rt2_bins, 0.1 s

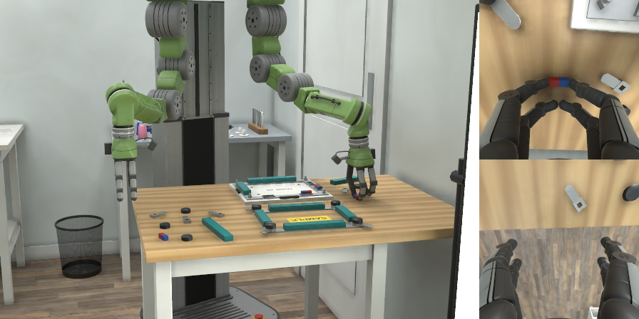R 306 -464 73, 0 1 -100, 92 -38 -1, 126, tips 18 -74 147, 18 74 147, -18 74 147, -18 -74 147. L 572 202 17, 4 11 -99, -94 35 0, 27, tips 19 21 146, 18 -22 146, -18 -9 141, -18 8 141. Base. Camera 1862 -1165 509, -80 56 -20, 57 82 0

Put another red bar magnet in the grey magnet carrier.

0 128 128 128 128 128 128 0 128 128 128 128 128 128 128 128 128 128 128 128 126 128 134 128 128 128 230 128 131 129 128 123 130 128 123 129 128 132 130 128 128 128
